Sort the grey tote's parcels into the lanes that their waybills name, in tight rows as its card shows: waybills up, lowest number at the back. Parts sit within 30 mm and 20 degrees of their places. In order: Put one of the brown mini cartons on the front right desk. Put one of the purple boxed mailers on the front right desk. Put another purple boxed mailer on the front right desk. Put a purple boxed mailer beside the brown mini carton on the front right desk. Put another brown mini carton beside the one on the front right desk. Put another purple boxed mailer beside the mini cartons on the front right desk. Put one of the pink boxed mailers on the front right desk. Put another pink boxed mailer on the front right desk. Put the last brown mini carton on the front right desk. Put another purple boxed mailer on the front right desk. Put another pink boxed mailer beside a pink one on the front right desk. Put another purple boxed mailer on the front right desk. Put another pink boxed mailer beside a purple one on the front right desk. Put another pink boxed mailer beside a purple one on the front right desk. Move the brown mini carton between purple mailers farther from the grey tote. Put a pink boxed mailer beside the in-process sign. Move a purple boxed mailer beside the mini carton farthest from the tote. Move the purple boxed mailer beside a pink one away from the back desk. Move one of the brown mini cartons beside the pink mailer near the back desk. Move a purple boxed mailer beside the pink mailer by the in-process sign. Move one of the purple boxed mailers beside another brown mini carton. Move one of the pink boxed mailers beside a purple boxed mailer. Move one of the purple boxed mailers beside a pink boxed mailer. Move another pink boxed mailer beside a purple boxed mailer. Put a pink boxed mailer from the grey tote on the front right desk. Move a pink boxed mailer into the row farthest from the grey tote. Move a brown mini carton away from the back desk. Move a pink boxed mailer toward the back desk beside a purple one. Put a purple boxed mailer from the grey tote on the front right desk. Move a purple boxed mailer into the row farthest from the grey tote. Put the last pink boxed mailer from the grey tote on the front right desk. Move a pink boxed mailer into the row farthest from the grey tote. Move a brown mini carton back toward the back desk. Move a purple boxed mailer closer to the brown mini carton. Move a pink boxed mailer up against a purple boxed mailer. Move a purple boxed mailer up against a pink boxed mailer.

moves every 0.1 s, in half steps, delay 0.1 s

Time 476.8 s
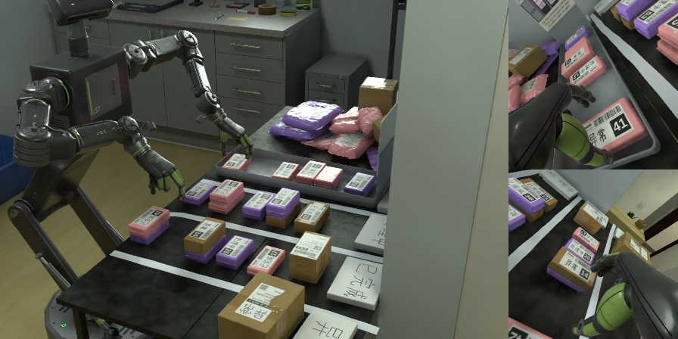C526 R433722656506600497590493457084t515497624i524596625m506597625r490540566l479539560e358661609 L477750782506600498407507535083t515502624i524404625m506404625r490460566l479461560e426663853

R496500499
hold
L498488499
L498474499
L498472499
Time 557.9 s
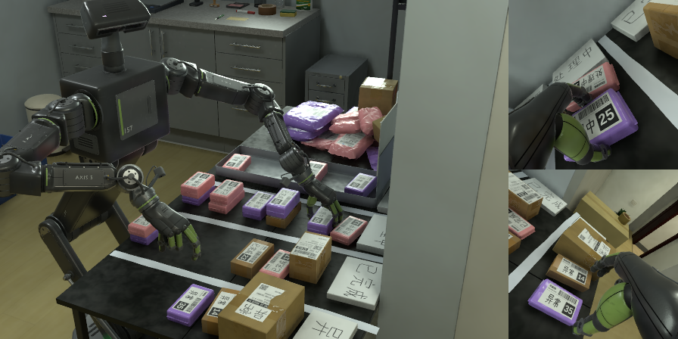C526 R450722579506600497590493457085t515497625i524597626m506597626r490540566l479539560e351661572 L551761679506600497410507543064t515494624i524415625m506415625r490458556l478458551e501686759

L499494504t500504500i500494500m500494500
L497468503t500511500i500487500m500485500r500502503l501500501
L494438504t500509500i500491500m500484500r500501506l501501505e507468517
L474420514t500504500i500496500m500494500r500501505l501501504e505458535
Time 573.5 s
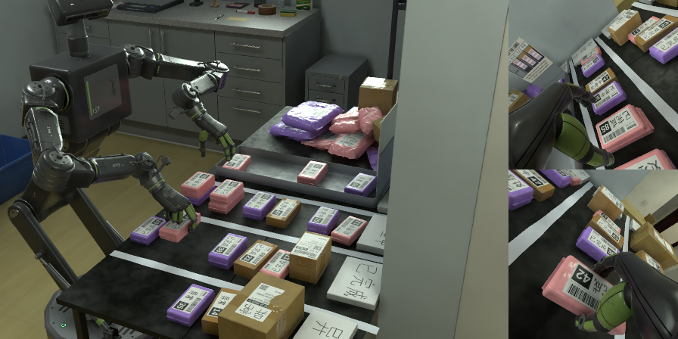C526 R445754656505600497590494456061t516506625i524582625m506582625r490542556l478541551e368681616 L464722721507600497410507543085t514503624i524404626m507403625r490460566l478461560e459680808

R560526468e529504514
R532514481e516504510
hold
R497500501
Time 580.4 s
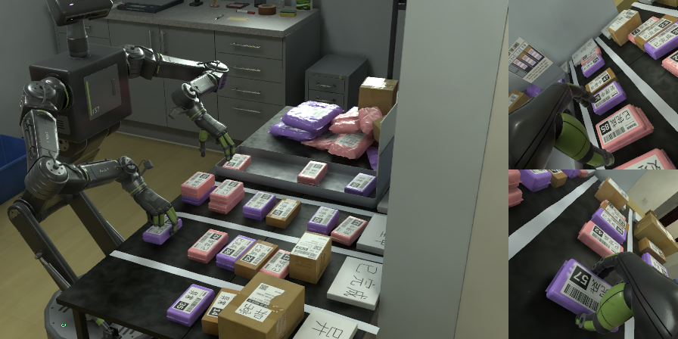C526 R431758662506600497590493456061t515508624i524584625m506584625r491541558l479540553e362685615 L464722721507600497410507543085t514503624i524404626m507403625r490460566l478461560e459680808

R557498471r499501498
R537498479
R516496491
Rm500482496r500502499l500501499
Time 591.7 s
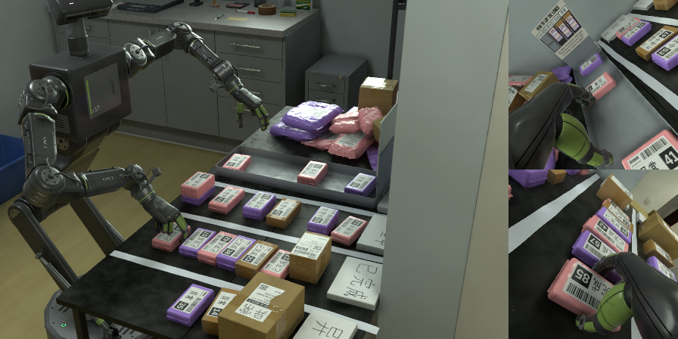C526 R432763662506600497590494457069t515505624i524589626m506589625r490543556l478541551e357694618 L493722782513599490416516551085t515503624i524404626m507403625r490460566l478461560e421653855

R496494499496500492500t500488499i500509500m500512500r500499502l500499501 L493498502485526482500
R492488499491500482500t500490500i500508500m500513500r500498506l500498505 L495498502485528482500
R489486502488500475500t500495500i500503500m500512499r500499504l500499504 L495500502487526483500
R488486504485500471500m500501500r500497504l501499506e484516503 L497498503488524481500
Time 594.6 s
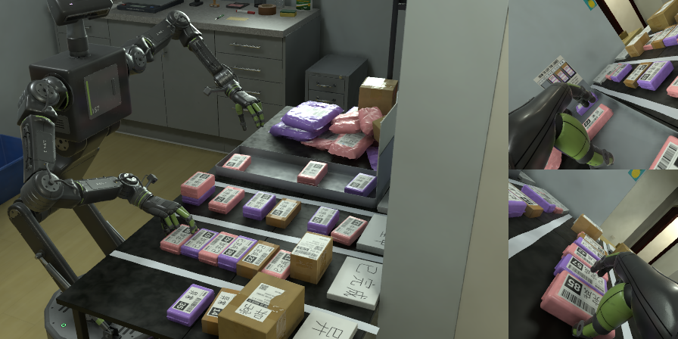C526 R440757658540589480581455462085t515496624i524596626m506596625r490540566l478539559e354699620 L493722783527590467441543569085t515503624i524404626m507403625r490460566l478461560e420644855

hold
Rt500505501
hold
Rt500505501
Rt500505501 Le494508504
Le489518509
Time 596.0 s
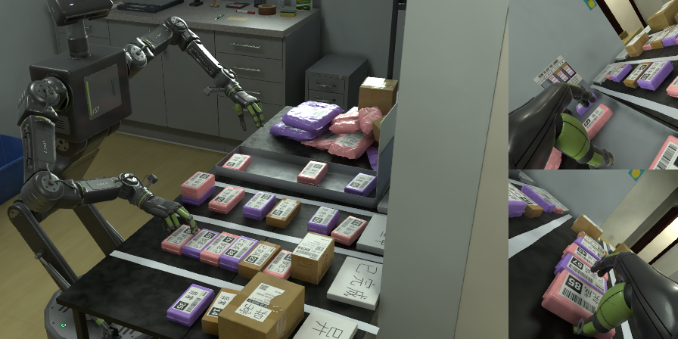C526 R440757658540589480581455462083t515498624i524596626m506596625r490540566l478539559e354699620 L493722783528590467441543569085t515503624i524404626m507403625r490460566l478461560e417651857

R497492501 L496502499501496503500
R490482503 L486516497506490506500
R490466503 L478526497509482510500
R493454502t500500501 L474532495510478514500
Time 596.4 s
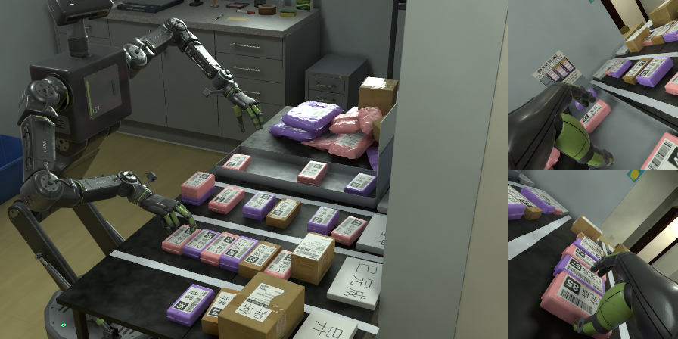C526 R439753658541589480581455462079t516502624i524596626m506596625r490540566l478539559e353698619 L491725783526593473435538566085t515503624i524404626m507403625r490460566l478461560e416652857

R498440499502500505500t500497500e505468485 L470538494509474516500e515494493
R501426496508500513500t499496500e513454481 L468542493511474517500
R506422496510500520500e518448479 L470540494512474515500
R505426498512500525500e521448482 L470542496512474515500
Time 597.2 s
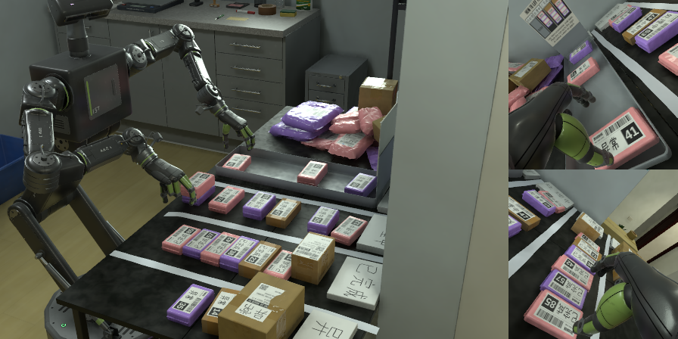C526 R441725657513599493589485457083t515498625i524596626m506596625r490540566l478539559e360679613 L478745782508600495408510539085t515503624i524404626m507403625r490460566l478461560e424660854

R503466499507500515500 L490540499505492504500
R500484500 L494518498
R498494499502500501500 L496502499
R496498499
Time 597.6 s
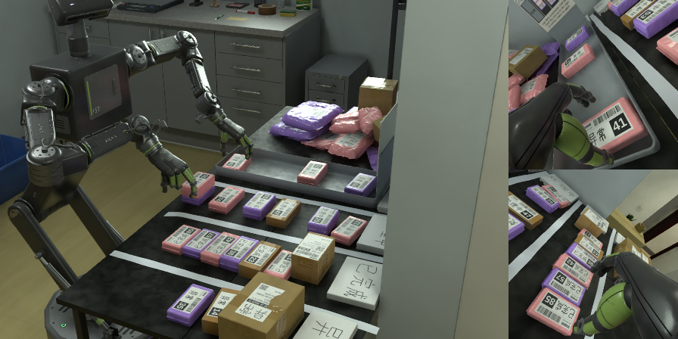C526 R441721657506600497590493457083t515498625i524596626m506596625r490540566l478539559e362676613 L477750782507600498407507536085t515503624i524404626m507403625r490460566l478461560e426664853

hold
L505504498
L516516495
L519524494500498500500
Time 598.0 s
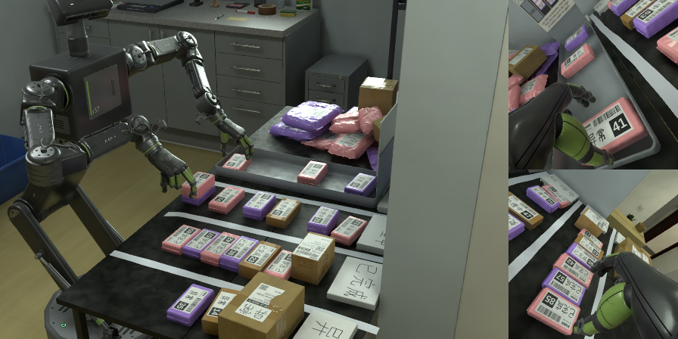C526 R441721657506600497590493457083t515498625i524596626m506596625r490540566l478539559e362676613 L478752781507600498407507536085t515503624i524404626m507403625r490460566l478461560e427666852

L510528497
L501522498500500500500
L501514498t501497501
L505502498
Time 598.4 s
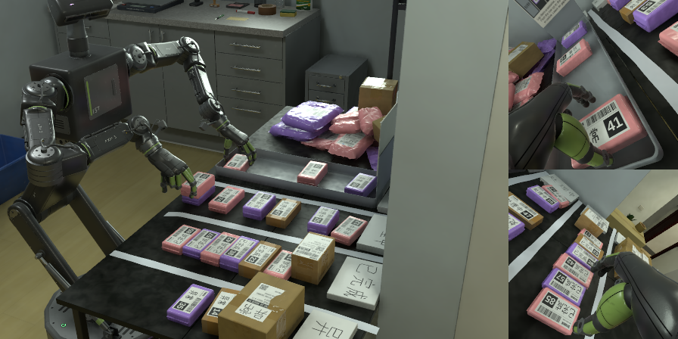C526 R441721657506600497590493457083t515498625i524596626m506596625r490540566l478539559e362676613 L480757781506600498407507535085t515503625i524404626m507403625r490460566l478461560e428670851

L510498497
L513496494t500499500
L513496494
L510496495
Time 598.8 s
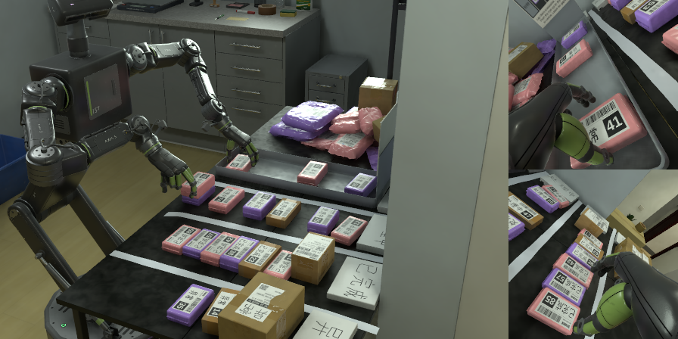C526 R441721657506600497590493457083t515498625i524596626m506596625r490540566l478539559e362676613 L483757780506600497407507535084t515503625i524404626m507403625r490460566l478461560e429671850

L508498496
L503490499
L498474499
L489464502
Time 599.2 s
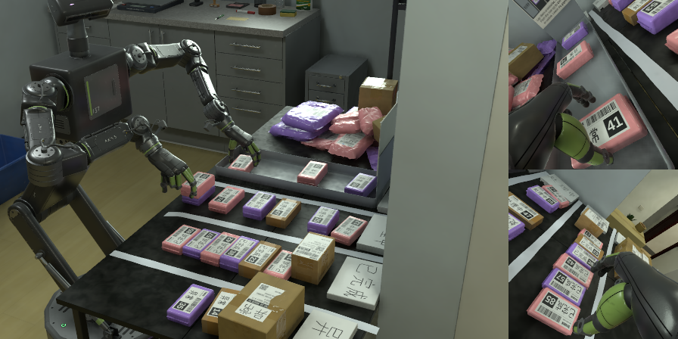C526 R441721657506600497590493457083t515498625i524596626m506596625r490540566l478539559e362676613 L484754779506600498407507535084t515503625i524404626m507403625r490460566l478461560e429671850

L477466505
L475476506
hold
L496496501
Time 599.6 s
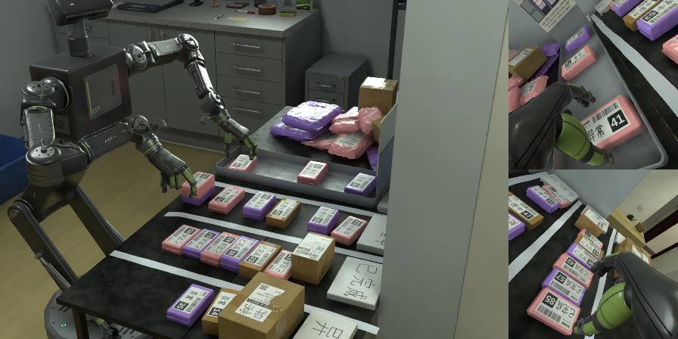C526 R441721657506600497590493457083t515498625i524596626m506596625r490540566l478539559e362676613 L481750781507600498407507535084t515502625i524404626m507403625r490460566l478461560e427666852

hold
hold
hold
L507518498
L514540496500498500500
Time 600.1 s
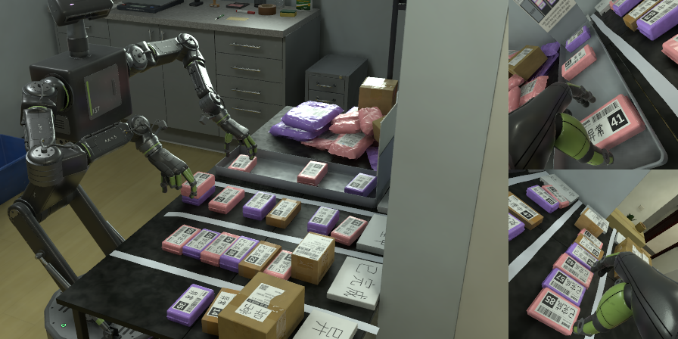C526 R441721657506600497590493457083t515498625i524596626m506596625r490540566l478539559e362676613 L481750780507600498407507535084t515502625i524404626m507403625r490460566l478461560e428667851

L511550498
L503544499
L498526499
hold
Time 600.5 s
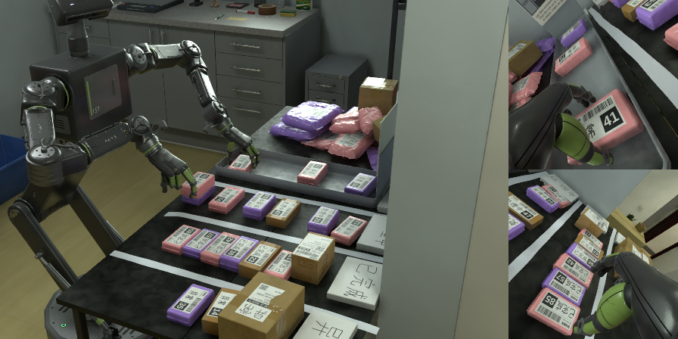C526 R441721657506600497590493457083t515498625i524596626m506596625r490540566l478539559e362676613 L483761780506600497406507534084t515502625i524404626m507403625r490460566l478461560e430674849

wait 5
L500496500
hold
hold
hold
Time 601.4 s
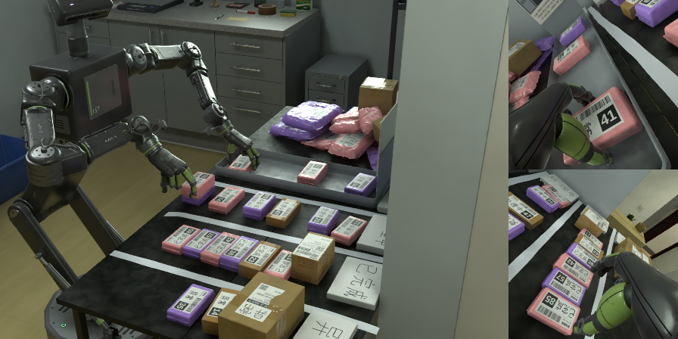C526 R441721657506600497590493457083t515498625i524596626m506596625r490540566l478539559e362676613 L483761780506600498406507534084t515502625i524404626m507404625r490460566l478461560e430674849

Lt500496500i500504500m500505500
hold
Li500504500m500505500
Lt500497500i500504500m500505500
Lt500497500i500504500m500505500
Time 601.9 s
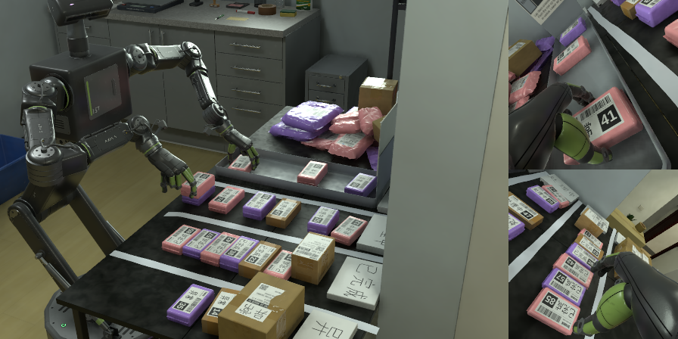C526 R441721657506600497590493457083t515498625i524596626m506596625r490540566l478539559e362676613 L483761780506600498406507534073t515498625i524409626m507410625r490460566l478461560e430674849

Lt500497500i500504500m500505500
Lt500500499i500504500m500505500
Lt500502500i500504500m499500500
Li500504500m500499500
Li500499500
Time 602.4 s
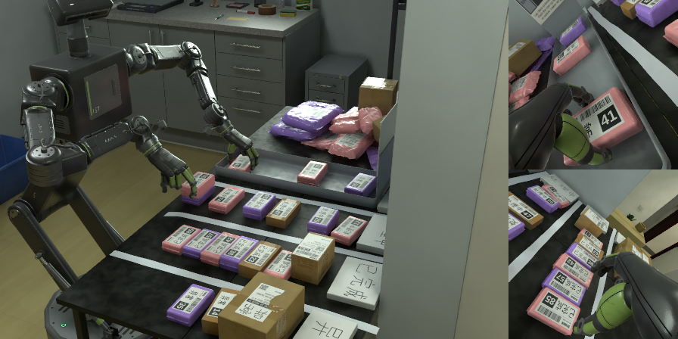C526 R441721657506600497590493457083t515498625i524596626m506596625r490540566l478539559e362676613 L483761780506600498406507534072t515500624i524414626m506412625r490460566l478461560e430674849

Lt501485500i500504500m500507499r500500499l501499499
Lt501472498i499511499m500513498r500500497l501500497
Lt502463496i499517499m499517497
L498498499m499517497r500500497l501500497
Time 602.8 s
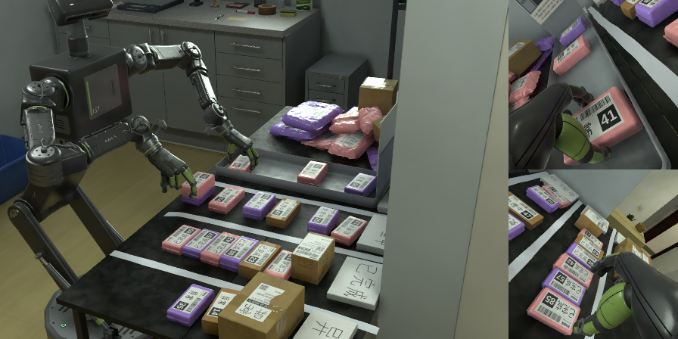C526 R441721657506600497590493457083t515498625i524596626m506596625r490540566l478539559e362676613 L483761780506600498406507534066t515495625i524414626m506414625r490460563l479461557e430674849

Lt502465495i499519498m499519496r500500497l501499497
hold
L498482499r500500497l500500498
L498456499i499518498m500518497r500499497l500500498
L496428494
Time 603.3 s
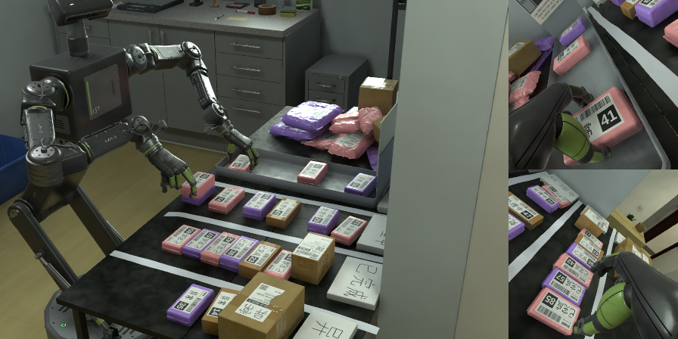C526 R441721657506600497590493457083t515498625i524596626m506596625r490540566l478539559e362676613 L483758780506600498406507534066t515496625i524415625m506414625r490460560l479460554e429671850

L495408484t501465495m500517497r500499497l500499498
L491414459500502500500
L485438427500504500500
L480458406500504500500r500499499l500499499
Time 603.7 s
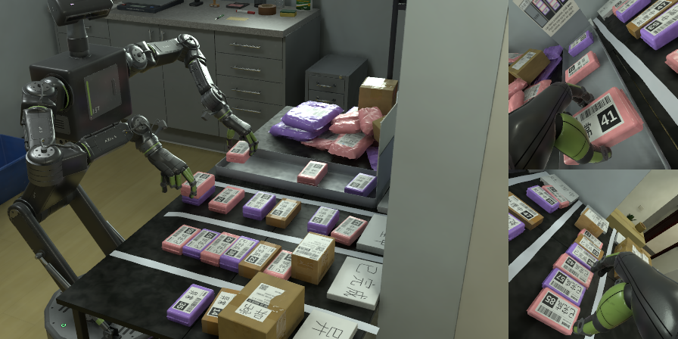C526 R441721657506600497590493457083t515498625i524596626m506596625r490540566l478539559e362676613 L482741771506600497407507535066t515496625i524415625m507414625r490459557l478459552e430669850

L480466400500504500500
L480474398500504500500e553560440
L478486397500504500500t502465495r499499499
L478500397500504500500
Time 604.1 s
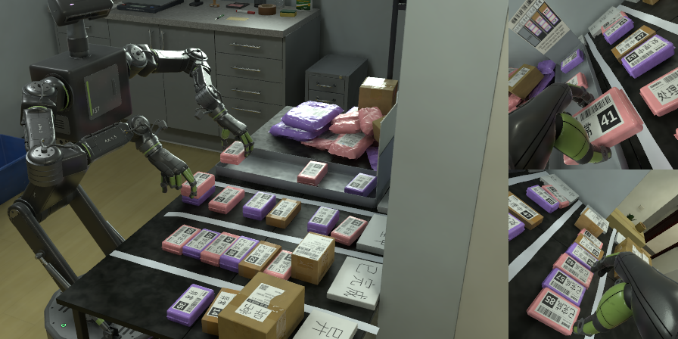C526 R441721657506600497590493457083t515498625i524596626m506596625r490540566l478539559e362676613 L478735750506600497408507538066t515496625i524415625m507414625r490458556l478459551e441682837

L478514397500506500500
L479526402
L480536406498504499500
L481540415498504499500
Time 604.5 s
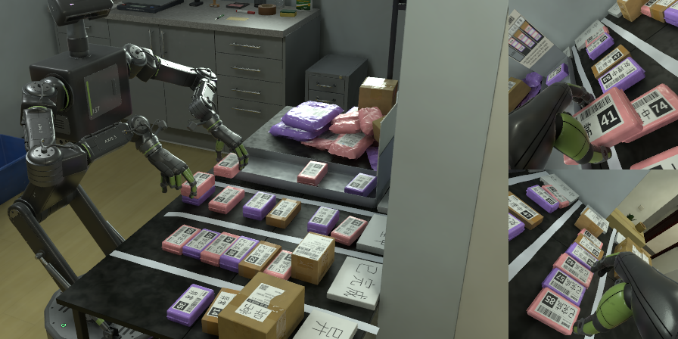C526 R441721657506600497590493457083t515498625i524596626m506596625r490540566l478539559e362676613 L474740731506600497409507541066t515496625i524415625m507414625r489458556l478459551e448697817

L484538431e508536433
L488526456500502500500
L496510482
L499500497
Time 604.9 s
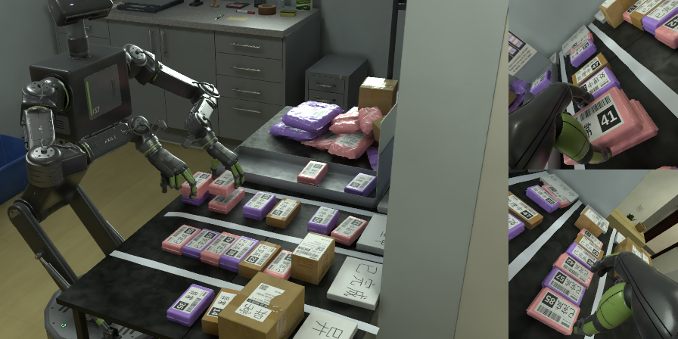C526 R441721657506600497590493457083t515498625i524596626m506596625r490540566l478539559e362676613 L472747718506600497410506543066t515496625i524415625m507414625r489458556l478459551e449702807

Lt503465495r500499500
hold
hold
L500514500
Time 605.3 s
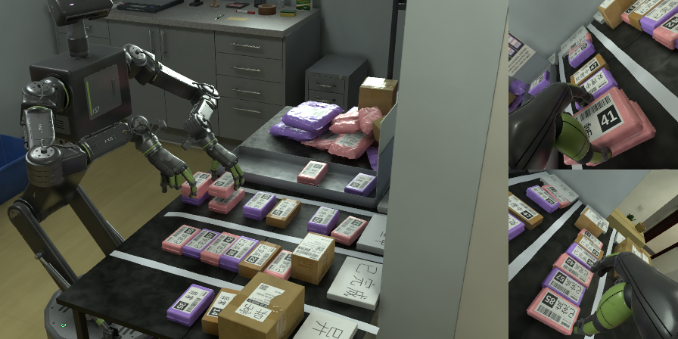C526 R441721657506600497590493457083t515498625i524596626m506596625r490540566l478539559e362676613 L472747718506600497410507543066t515496625i524415625m507415625r490457556l478459551e449702807

L499528502
L497532501
L499526502
L497516501
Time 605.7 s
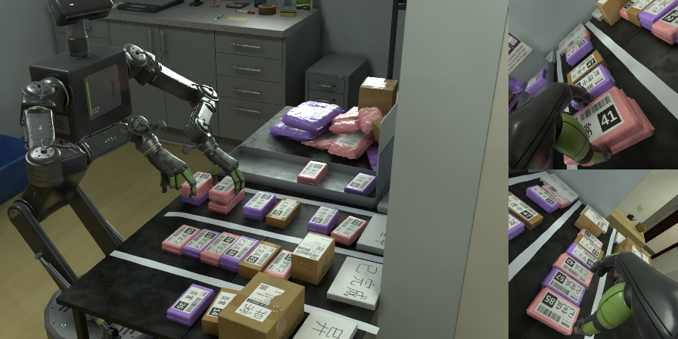C526 R441721657506600497590493457083t515498625i524596626m506596625r490540566l478539559e362676613 L472754717506600497410507543066t515496625i524415625m507415625r490457556l478459551e447705807

hold
hold
L499504502
Lt502473498i499513499m499513498
L499500502t501491500i499504500m500504500
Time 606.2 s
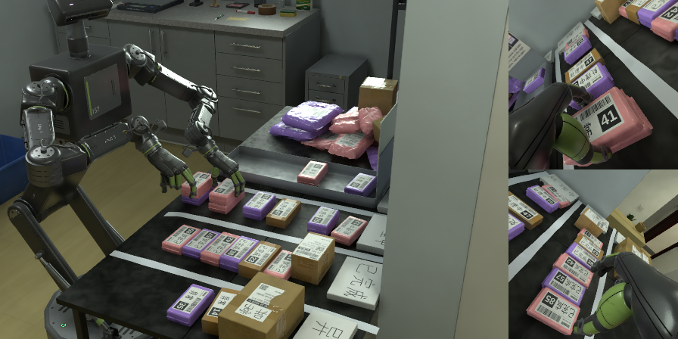C526 R441721657506600497590493457083t515498625i524596626m506596625r490540566l478539559e362676613 L472754717506600497410507543068t515497624i524414625m506414625r490457556l478459551e447705807

L499498502t500501500i500499500m500499500
Lt500503500i500497500m500497500
L499492504t500504500i500495500m500495500
L504470514t500507500i500489500m500489500r500502503l500501501
R500498506 L512446527t500504500i500492500m500492500r500501503l501502505
R510504527 L523440555t500501500r500502507l500501504
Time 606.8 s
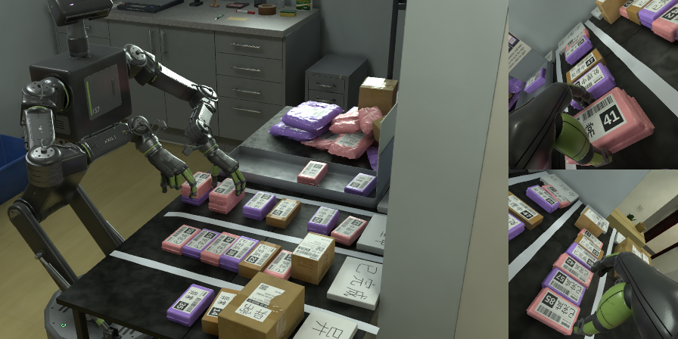C526 R441721657506600497590493457083t515498625i524596626m506596625r490540566l478539559e362676613 L473748720506600497410507543085t515504624i524404625m507404625r490458558l478460553e448702810

R525512551 L536446580r500500504l500501503e499442576
R537520572 L545450592r500500504l500500502e491432586
R544522587 L546450594r500500502e483430585
R546524592e588522562 L544452593r500500502l501500502
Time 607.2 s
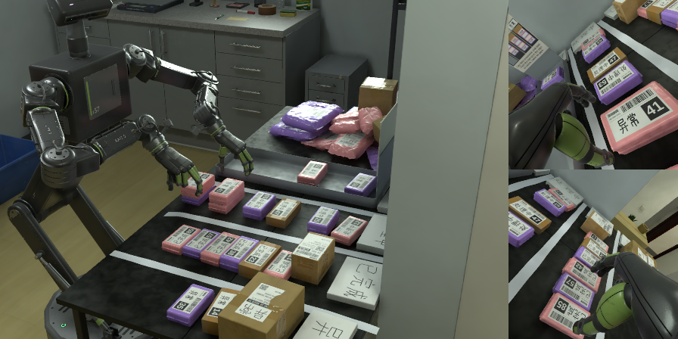C526 R447725669506600497590493457083t515498625i524596626m506596625r490540566l478539559e377681621 L481738736506600497410507543084t515503624i524404625m507404625r490459563l478460556e446688828

R546526592e584522569 L543454595r500500502
R545528590e576522575 L543456595l501500502
R543532589500500500500e566526578 L543458595501500498500r500501501
R544532587e559524582 L546460594r500501501
